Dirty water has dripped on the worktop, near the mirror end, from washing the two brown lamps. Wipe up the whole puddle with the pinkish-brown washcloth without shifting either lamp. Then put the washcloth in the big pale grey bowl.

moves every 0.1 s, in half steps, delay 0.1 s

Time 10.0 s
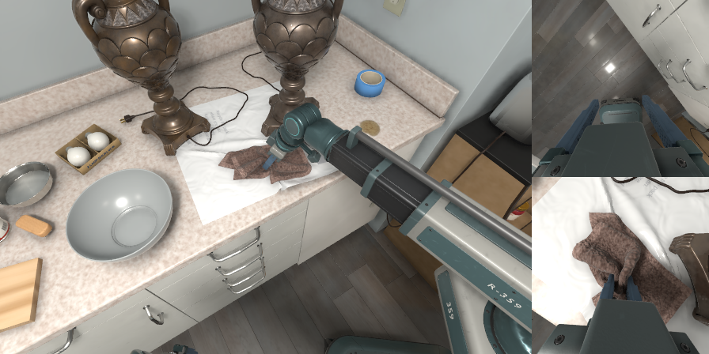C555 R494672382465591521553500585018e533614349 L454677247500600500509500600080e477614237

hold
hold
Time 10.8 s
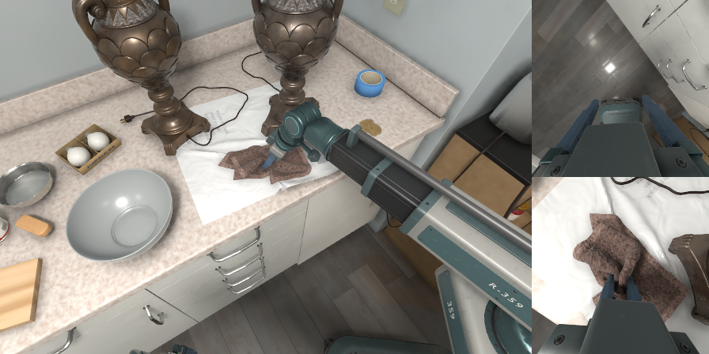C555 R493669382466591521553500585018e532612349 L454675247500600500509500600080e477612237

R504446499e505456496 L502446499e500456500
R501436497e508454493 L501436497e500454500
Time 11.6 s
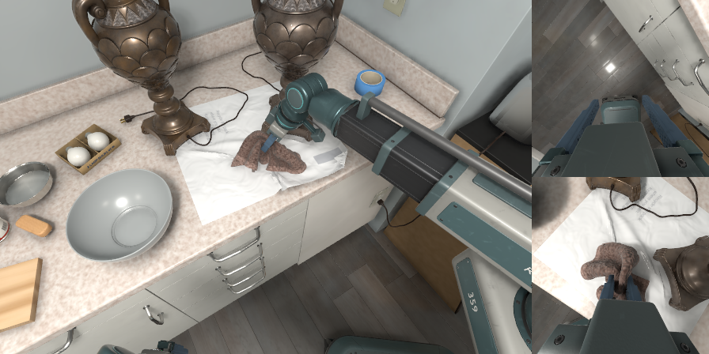C555 R494649382464591522553500585018e533592348 L454655247500600500509500600080e477592237

R501440497e501454497 L503438497e502454499
R501440497e502454499 L501438497e500454500
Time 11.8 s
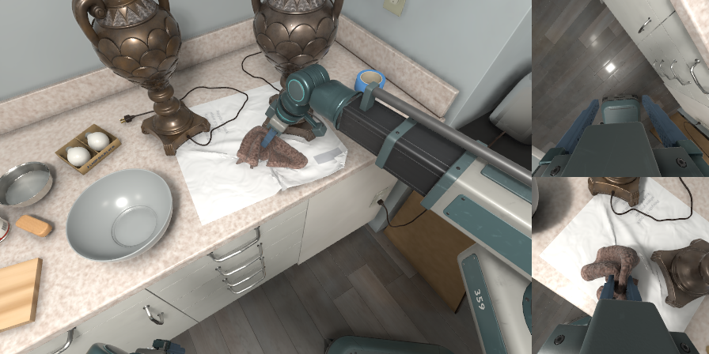C555 R494645382464591522553500585018e533589348 L454651247500600500509500600080e477589237

R501440497e502454499 L502438499e500454500
R504446499e500454500 L502444499e500454500
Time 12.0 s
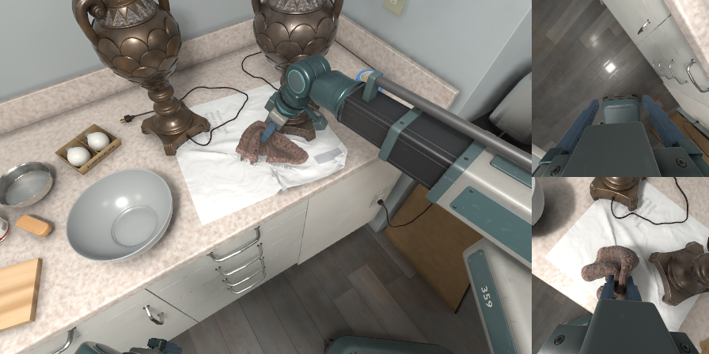C555 R493640382464591522553500585018e533584348 L454646247500600500509500600080e477584237

R504456499e495458504 L504454499e502458499
R502472499499500498500e495474504 L503472497e502474499
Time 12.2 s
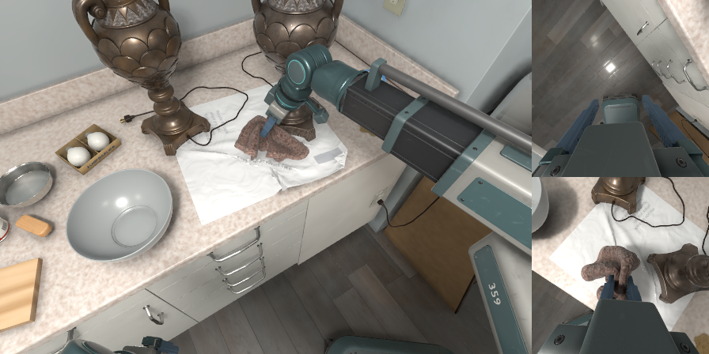C555 R494636382465591522553500585018e533579348 L454641247500600500509500600080e477579237

R501488497
hold
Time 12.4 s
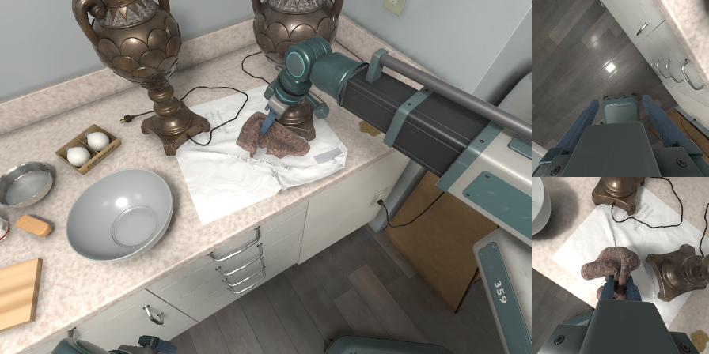C555 R494634382465591522553500585018e533576349 L454639247500600500509500600080e477576237

hold
hold
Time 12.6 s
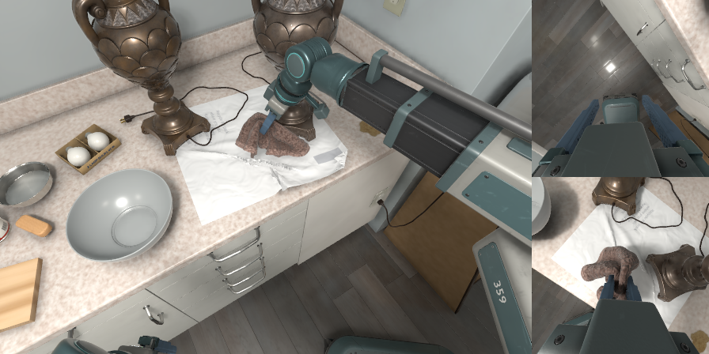C555 R493634382465591522553500585018e533576349 L454639247500600500509500600080e477576237

hold
hold
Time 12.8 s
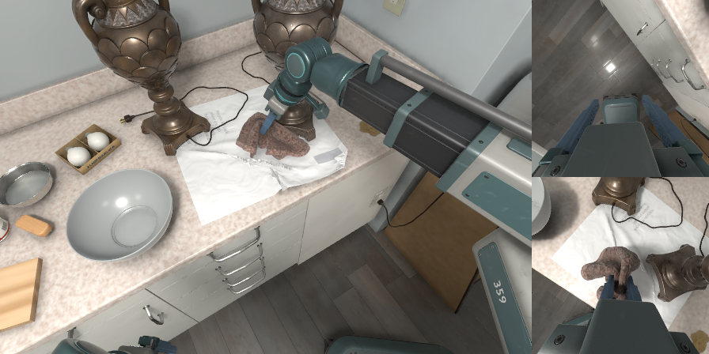C555 R494634382465591522553500585018e533576349 L454639247500600500509500600080e477576237

hold
hold
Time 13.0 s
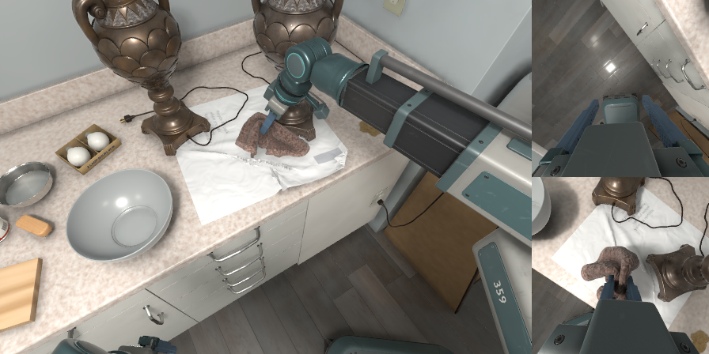C555 R493634382465591522553500585018e533576349 L454639247500600500509500600080e477576237

hold
hold
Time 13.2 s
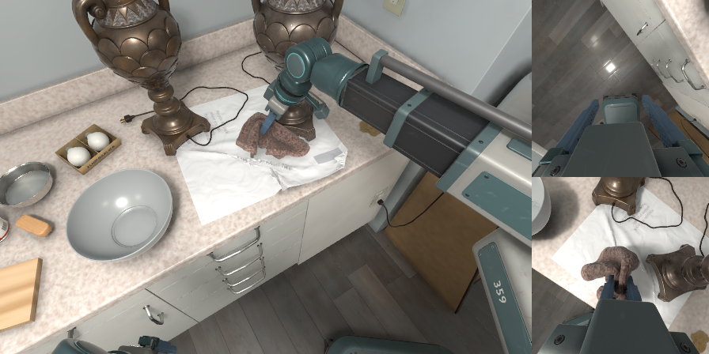C555 R494634382465591522553500585018e533576349 L454639247500600500509500600080e477576237

hold
hold
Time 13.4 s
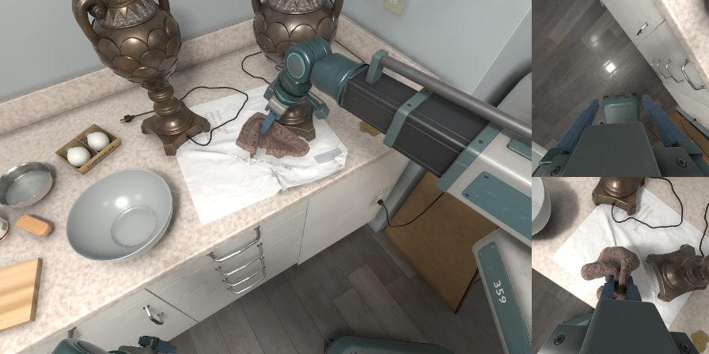C555 R494634382465591522553500585018e533576349 L454639247500600500509500600080e477576237

hold
hold
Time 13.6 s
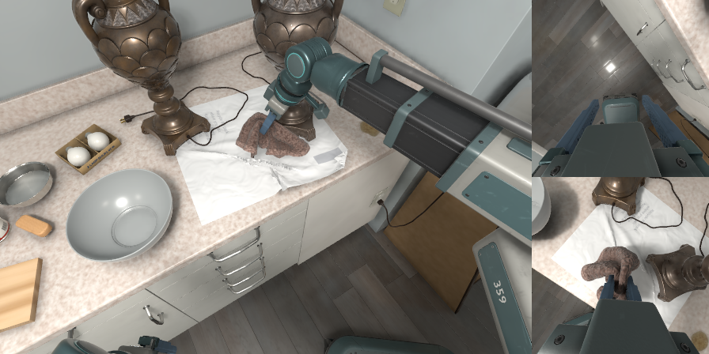C555 R494634382465591522553500585018e533576349 L454639247500600500509500600080e477576237

hold
hold
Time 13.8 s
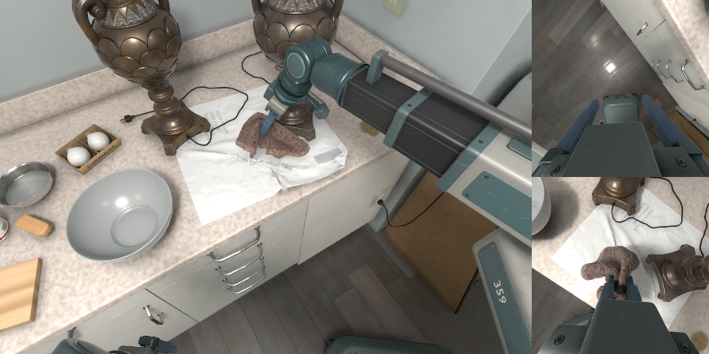C555 R494634382465591522553500585018e533576349 L454639247500600500509500600080e477576237

hold
R517496489
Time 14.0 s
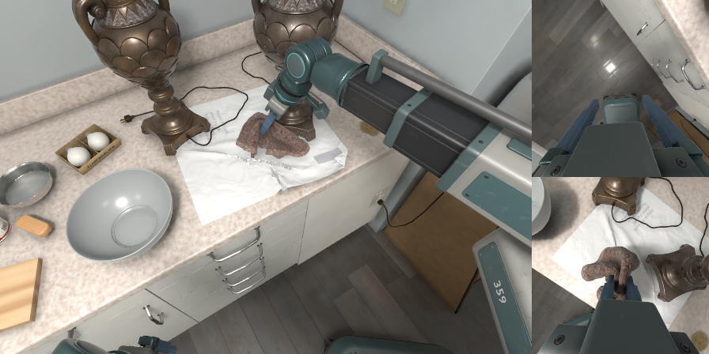C555 R494634382465591522553500585018e533576349 L454639247500600500509500600080e477576237

R537496479500504500500
R564496466500508500500
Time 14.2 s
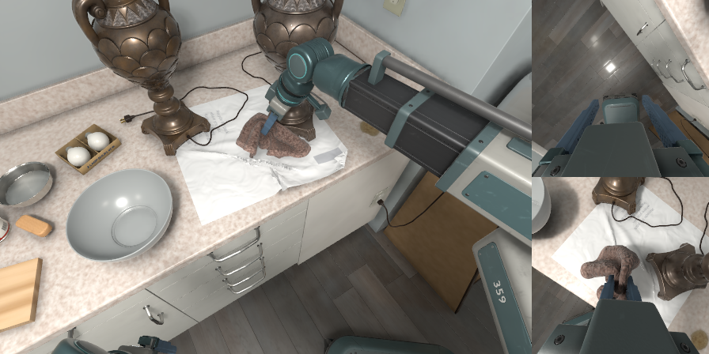C555 R495634381465591522553500585018e534576348 L454639247500600500509500600080e477576237

R585496460500512500500
R602496464500516500500
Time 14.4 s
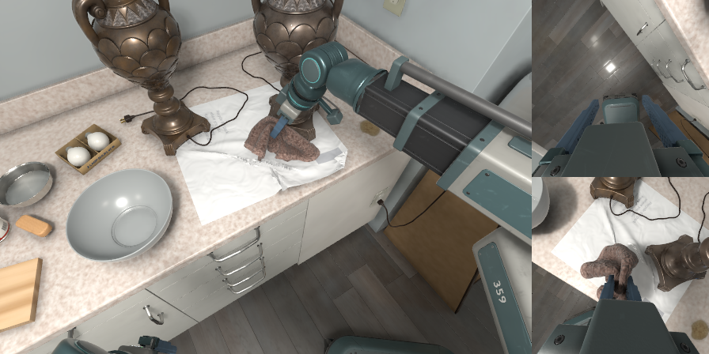C555 R505634376466591523557500582018e543576341 L454639247500600500509500600080e477576237

R611496476502520499500
R614496496502526499500
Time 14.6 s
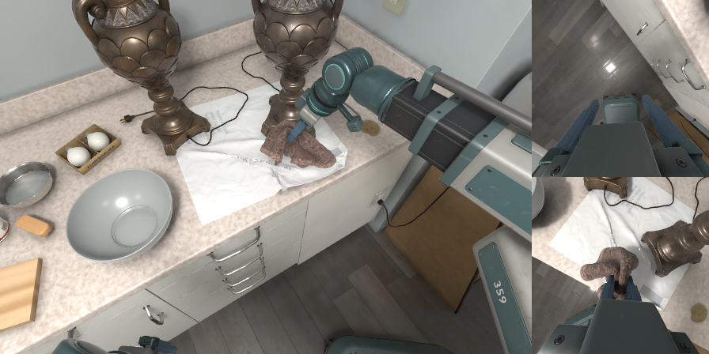C555 R513634374467591525561500579018e548576339 L454639247500600500509500600080e477576237

R616496516500530500500
R611496542500534500500
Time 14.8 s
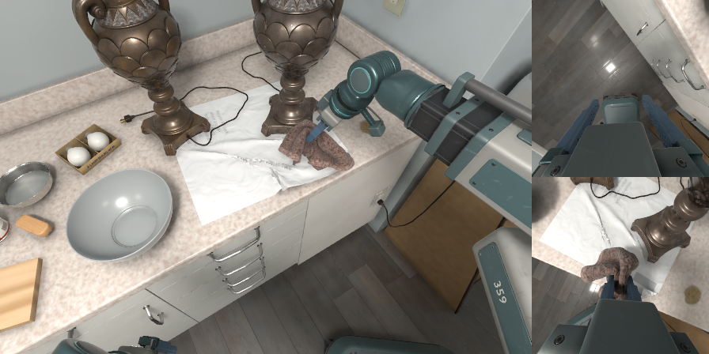C555 R528633375470591529570500571018e561576335 L454639247500600500509500600080e477576237

R603496560500534500500
R591496574502534499500
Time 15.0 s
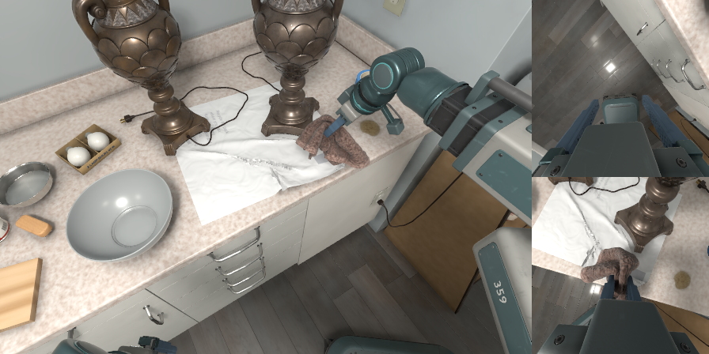C555 R539633381474591532578501562017e568576338 L454639247500600500509500600080e477576237

R584496583502534499500
R578496588502532499500
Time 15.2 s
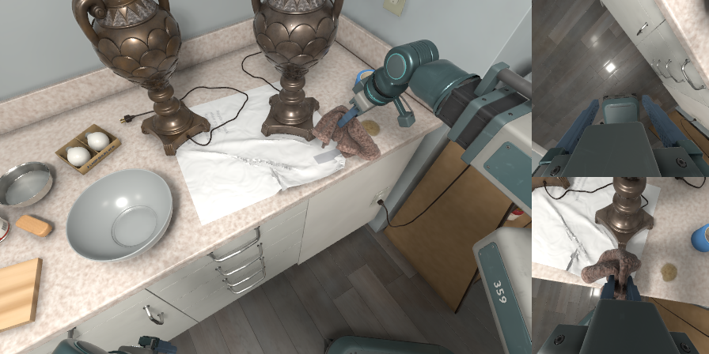C555 R546633388477591535584500555017e571576341 L454639247500600500509500600080e477576237

R577496590502530499500
R577496590502530499500
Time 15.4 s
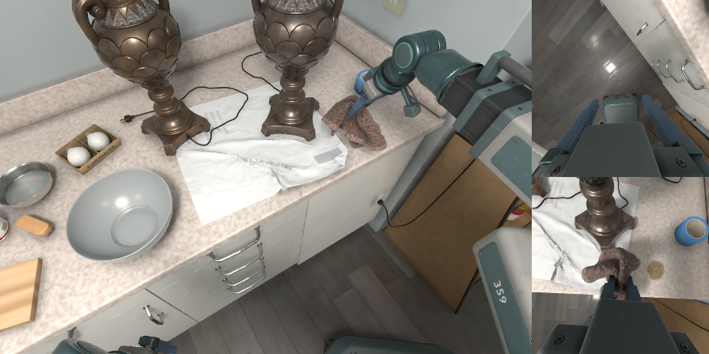C555 R554633397481591537589500546017e575576347 L454639247500600500509500600080e477576237

R578496588502528499500
R577496579502528499500
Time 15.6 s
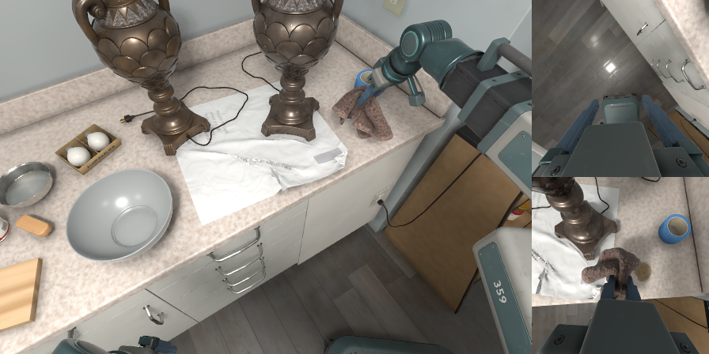C555 R562633407485591539593500536017e578576355 L454639247500600500509500600080e477576237

R577496569502526499500
R562496549502520499500
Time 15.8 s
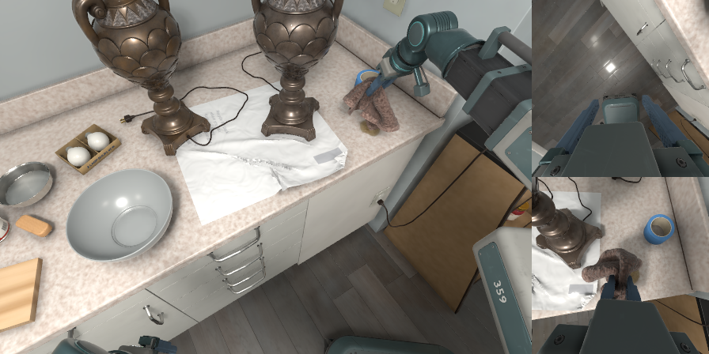C555 R572633417489590541597500525017e584576366 L454639247500600500509500600080e477576237

R546496529500514500500
R524496512500508500500
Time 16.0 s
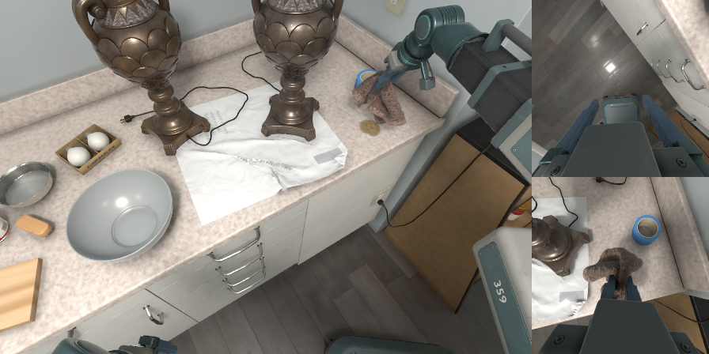C555 R577633421491590542598500521017e587576369 L454639247500600500509500600080e477576237

hold
R501496497502502499500
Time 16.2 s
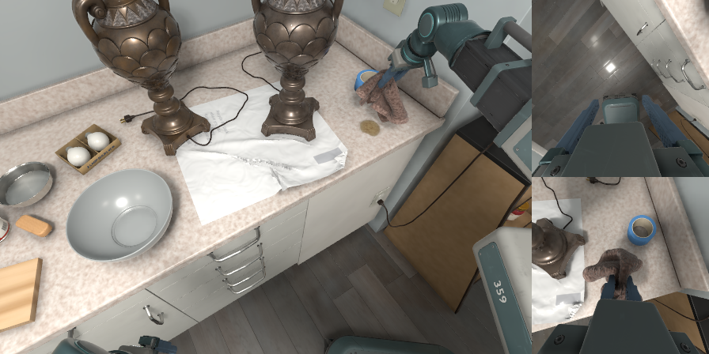C555 R578633421492590542598500519017e588576369 L454639247500600500509500600080e477576237

hold
hold
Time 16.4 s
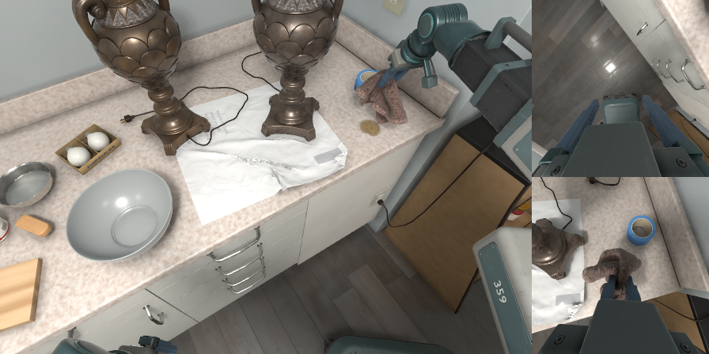C555 R578633421492590542598499519017e588576369 L454639247500600500509500600080e477576237

R501496497
hold
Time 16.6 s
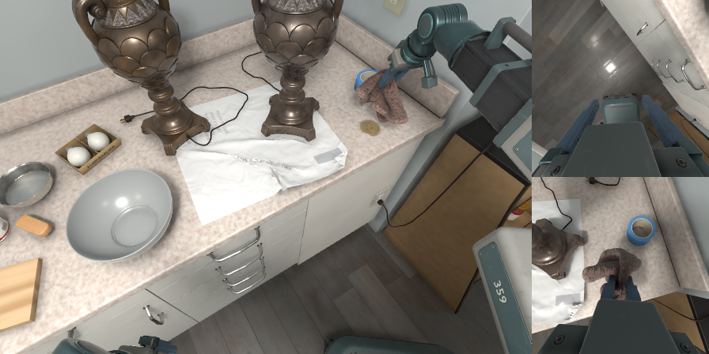C555 R578633421492590542598499519017e588576369 L454639247500600500509500600080e477576237

hold
hold
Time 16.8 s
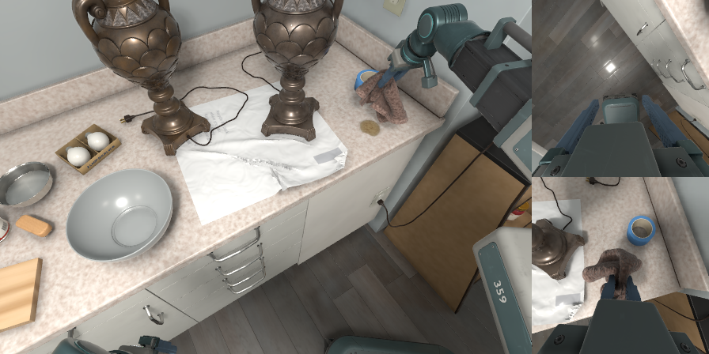C555 R578633421492590542598499519017e588576369 L454639247500600500509500600080e477576237

R501502497 L501502497
R501512497e501516502 L501514497e500516500
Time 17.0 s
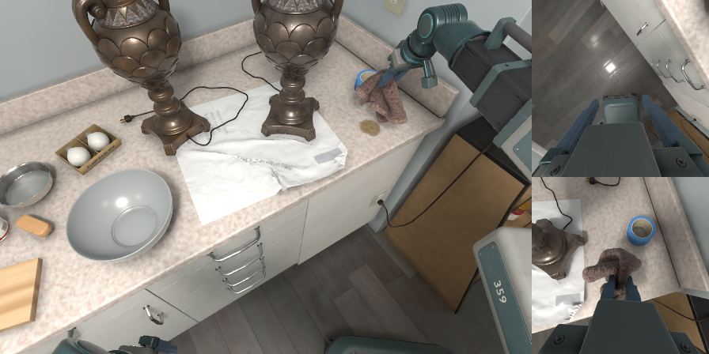C555 R578633421492590542598499519017e588577369 L454639247500600500509500600080e477577237

R501526497e501530502 L501528497e500530500
R501540497e501540502 L501540497e500540500
